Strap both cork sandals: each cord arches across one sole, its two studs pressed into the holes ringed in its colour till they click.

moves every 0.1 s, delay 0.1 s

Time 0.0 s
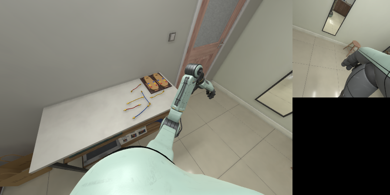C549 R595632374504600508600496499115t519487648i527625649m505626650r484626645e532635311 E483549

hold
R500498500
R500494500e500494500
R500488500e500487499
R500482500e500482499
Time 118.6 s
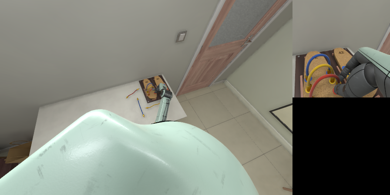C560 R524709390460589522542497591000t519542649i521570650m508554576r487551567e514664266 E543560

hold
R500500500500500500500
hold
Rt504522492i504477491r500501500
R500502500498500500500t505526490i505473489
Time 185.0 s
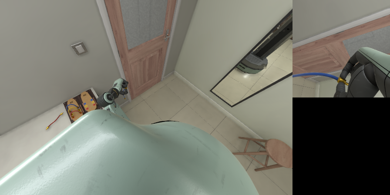C560 R461661365550579534477474594002t522540628i524568631m508554576r486552567e495664264 E543560

B433503463
B434503463
B434502464
B434502464
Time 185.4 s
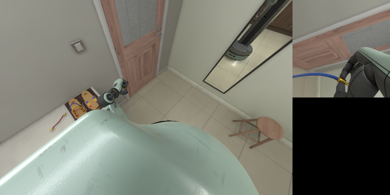C560 R461661365550579534477474594002t522540628i524568631m508554576r486552567e495664264 E543560

B434503462
B435503463
B437502466
B438502466
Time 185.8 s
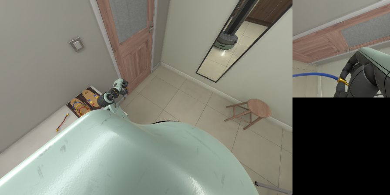C560 R461661365550579534477474594002t522540628i524568631m508554576r486552567e494664264 E543560

B439502465
B441502466
B443502467
B444502468
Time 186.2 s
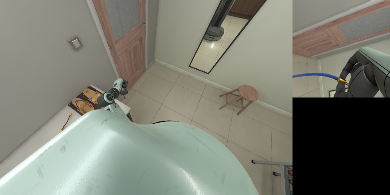C560 R461661365550579534477474594002t522540628i524568631m508554576r486552567e494664264 E543560

B446502470
B449502472
B451502473
B453502475
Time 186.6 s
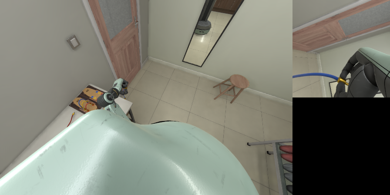C560 R461661365550579534477474594002t522540628i524568631m508554576r486552567e494664263 E543560

B456502477
B459501479
B461501481
B464501482
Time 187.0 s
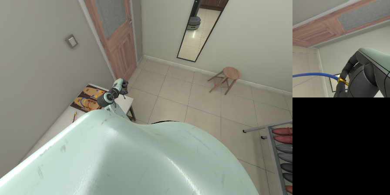C560 R461661365550579534477474594002t522540628i524568631m508554576r486552567e494664263 E543560

R499500500 B467501484
B471501486
B474500488
B477500491
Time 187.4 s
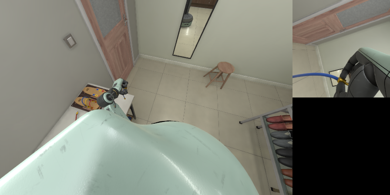C560 R461661365550579534477474594002t522540628i524568631m508554576r486552567e493664263 E543560

B480500491
B484500491
B487500493
B491500494
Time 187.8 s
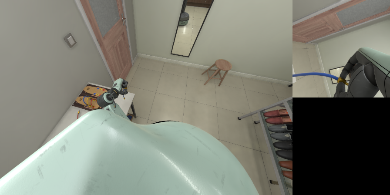C560 R461661365550579534477474594002t522540628i524568631m508554576r486552567e493664262 E543560

B494500496
hold
B500500502
B500500511
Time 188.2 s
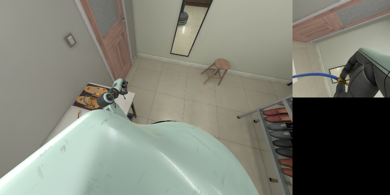C560 R461661365550579534477474594002t522540628i524568631m508554576r486552567e493664261 E543560

B500500523
R499500499 B500500534
B500500543
R499500500 B500500550
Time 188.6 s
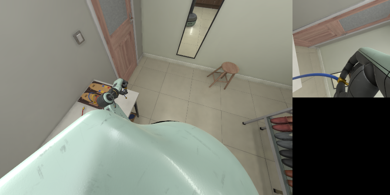C560 R461661364550579534477474594002t522540628i524568631m508554576r486552567e493664261 E543560

B500500556
B500500559
B500500561
B500500562
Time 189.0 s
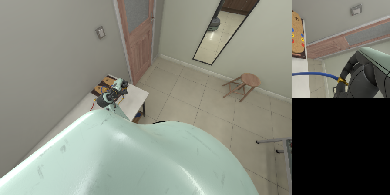C560 R460661364550579534477474594002t522540628i524568631m508554576r486552567e493664261 E543560

B499500561
B499500557
B500500552
B500500545
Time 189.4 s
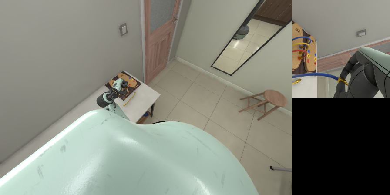C560 R460661364551579534477474594002t522540628i524568631m508554576r486552567e493664261 E543560

B500500537
B500500528
B500500518
R502500500 B500500508
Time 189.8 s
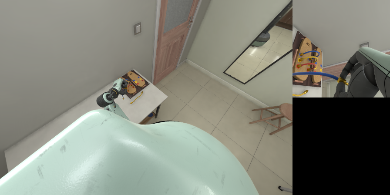C560 R460661364551579534477474594002t522540628i524568631m508554576r486552567e493664261 E543560

B506500506
B519501514
B533501525
R502501503 B543501531
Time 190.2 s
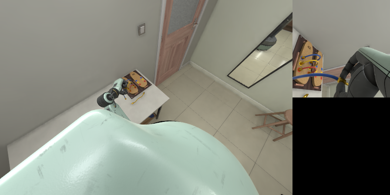C560 R461661365551579534477474594002t522540628i524568631m508554576r486552567e493664261 E543560

B547502535
R500500501 B547502538
B543501533
B534501525
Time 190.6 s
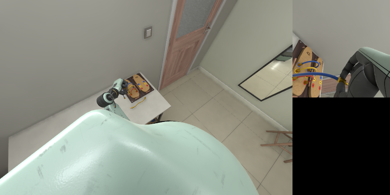C560 R460661364550579534477474594002t522540628i524568631m508554576r486552567e490664259 E543560

R499500499 B520500517
R500500499
hold
hold
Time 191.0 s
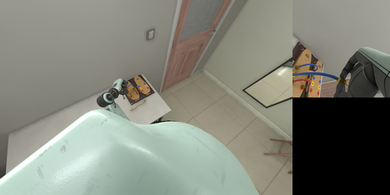C560 R460662364550580534477474594002t522540628i524568631m508554576r486552567e492664260 E543560

hold
hold
hold
hold
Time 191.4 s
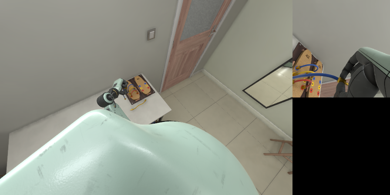C560 R461662364550579534477474594002t522540628i524568631m508554576r486552567e492664261 E543560

hold
hold
hold
hold
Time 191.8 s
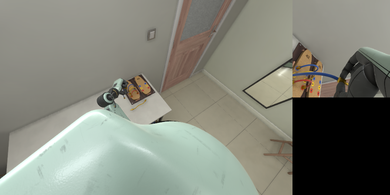C560 R461661365550579534477474594002t522540628i524568631m508554576r486552567e493664261 E543560

hold
hold
hold
hold
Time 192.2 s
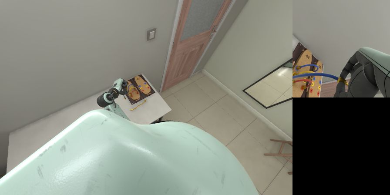C560 R461661364550579534477474594002t522540628i524568631m508554576r486552567e493664261 E543560

hold
hold
hold
hold
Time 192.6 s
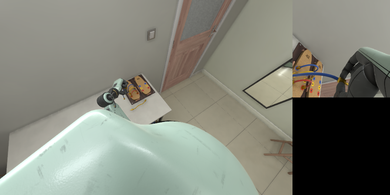C560 R461661364550579534477474594002t522540628i524568631m508554576r486552567e492664261 E543560

hold
Rt502505498i501493496
hold
hold
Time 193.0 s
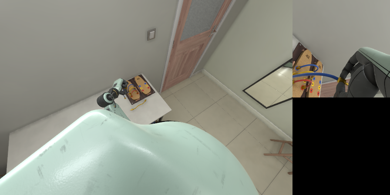C560 R461661364550579534477474594003t523539628i524568630m508554576r486552567e492664261 E543560

hold
hold
hold
hold
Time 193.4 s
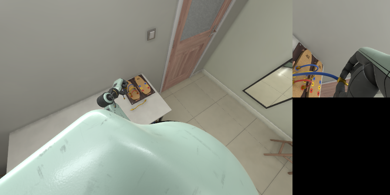C560 R461661364550579534477474594003t523539629i525568630m508554576r486552567e492664261 E543560

hold
hold
hold
hold
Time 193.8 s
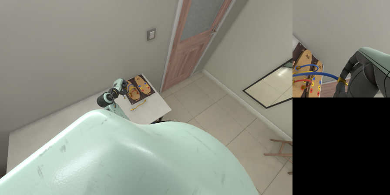C560 R461661364550579534477474594003t523539629i525568630m508554576r486552567e492664261 E543560

hold
hold
hold
hold
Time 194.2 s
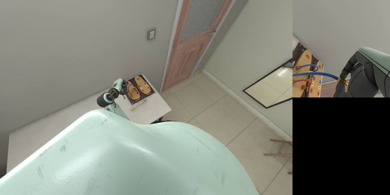C560 R461661364550579534477474594003t523539629i525568630m508554576r486552567e492664261 E543560

hold
hold
hold
hold
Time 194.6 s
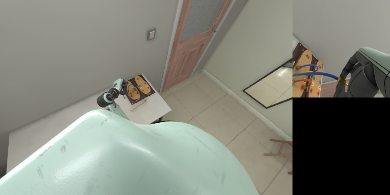C560 R461661364550579534477474594003t523539629i525568630m508554576r486552567e492664261 E543560

hold
R500502500500499500500
R500511502497496501500
R501521504495491502500
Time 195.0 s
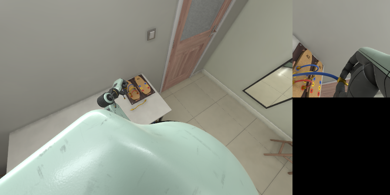C560 R461662365550580534476475594003t523539629i525568630m508554576r486552567e493664261 E543560

R503529506493488504500
R504533507492486505500
R506535509493486505500
R509535511494487506500
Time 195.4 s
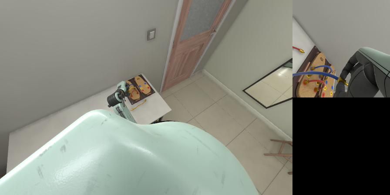C560 R461676367539586533460483590003t523539629i525568630m508554576r486552567e498665258 E543560

R515533514495489507500
R521529517496491507500
R528524518497494507500
R532520519499495507500
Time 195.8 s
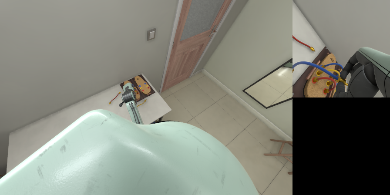C560 R468690374526591531448486584003t523539629i525568630m508554576r486552567e503665256 E543560

R532521519498495508500
R530523518496496509500
R526525516494497511500
R522527514493496513500
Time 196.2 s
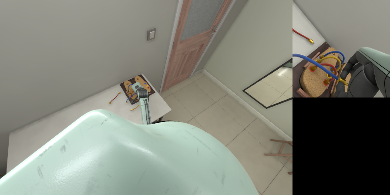C560 R481700382512595528445483582003t523539629i525568630m508554576r486552567e505665259 E543560

R516529511491496514500
R511528508489496514500
R507527505487496513500
R505525503486497512500
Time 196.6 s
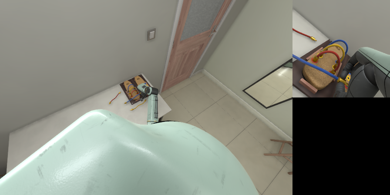C560 R487713386490599513443484581003t523539629i525568630m508554576r486552567e509663270 E543560

R503519503489498510500
R501513502492498507500
R501508500495499504500
R500505500496499503500
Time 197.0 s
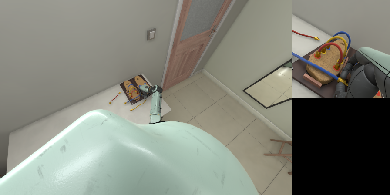C560 R487721386476597497442488581003t523539629i525568630m508554576r486552567e512659281 E543560

R500503500
hold
hold
hold
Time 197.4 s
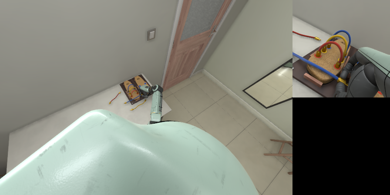C560 R487722386474596494442489580003t523539629i525568630m508554576r486552567e513658284 E543560

Rt500503499i500497499
Rt499500500i500499500
Rt500499500i500501500
hold
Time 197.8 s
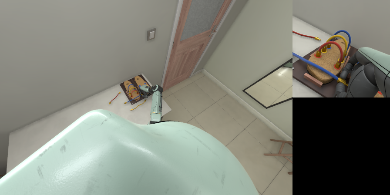C560 R487722386474596494442489581004t522538629i524568631m508554576r486552567e513658284 E543560

Rt501499499i500501499
Ri500501500
Rt500495501i499505500m500500501r500500501
Rt500493501i499510500m500499506r500498505
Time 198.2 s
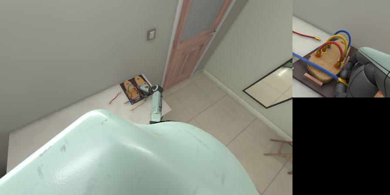C560 R487722386474596494442489581006t523537628i524570630m508554576r486552567e513658284 E543560

Rt499496500i499508500m500499507r500499506
Rt499500499m500500507r500499506
R500494500502501499500t500502500m500500507r501499506
R500485499504502497500t500502500m500499506r501499505
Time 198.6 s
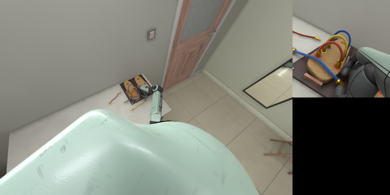C560 R487722386474597494442489581015t522532628i523579630m508553584r486550574e513658284 E543560

R499478497508503494500m500499504r500498504
R498475495513505491500m500500502r500499503
R498477492515507489500
R498481490516509488500
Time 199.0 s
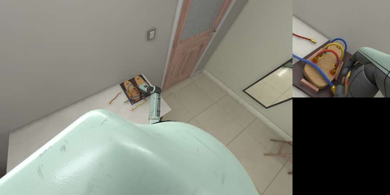C560 R487712385485598511446483582013t522533629i523579630m508552589r487548579e510662274 E543560

R499486491516508489500
R499490492513507490500
R500494494509505493500
hold
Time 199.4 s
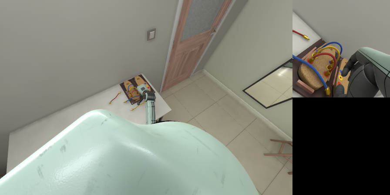C560 R488706383503595532452474584013t523534629i523579630m508553589r487548580e507665257 E543560

R500500500
hold
hold
Rt500499502i500502503
Rt500493510i497511512
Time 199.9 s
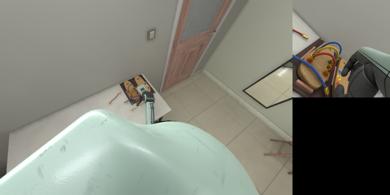C560 R488706382505594534452473583013t523534629i523579630m508553589r487548580e507666254 E543560

Rt500477519i496527519
Rt499465517i497536514
Rt500468509i500530504
Rt498477500i501514499
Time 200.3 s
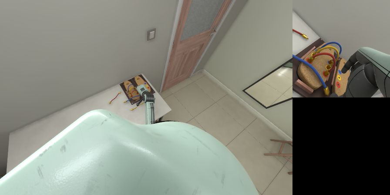C560 R488706382505594533452473583051t522511648i519608650m508553589r487548580e507666254 E543560

Rt498489498i501507499
Rt498494498i500503499
hold
hold
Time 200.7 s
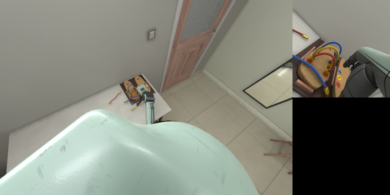C560 R488706382505594533452473583081t520488648i520624649m508553589r487548580e507666254 E543560

hold
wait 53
Rt500509501i500498500
Rt500512501i500495500
Rt500513501i500493500
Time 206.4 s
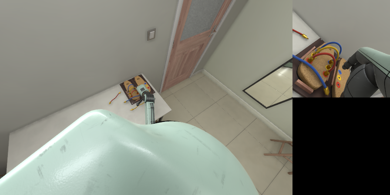C560 R488706382505594533452473583073t520492648i520616651m508553589r487548580e507666254 E543560

Rt499511500i499496498
Rt499511500
Rt500511500i500496499
Rt500511500i500493500
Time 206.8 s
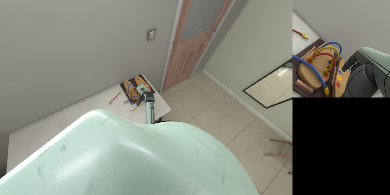C560 R488706382505594533452473583055t519507648i519609650m508553589r487548580e507666254 E543560

Rt500511500i500490500
Rt500511500i500490500
Rt500509500i500490500
Rt500509500i500490500
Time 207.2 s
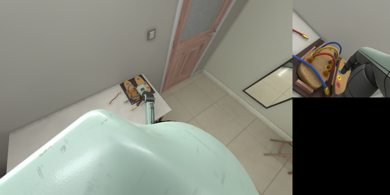C560 R488706382505594533452473583035t519521649i519597650m508553589r487548580e507666254 E543560

Rt500508500i500489500
Rt500508500i500489500
Rt500503500
Rt501502499i501496499r500500499
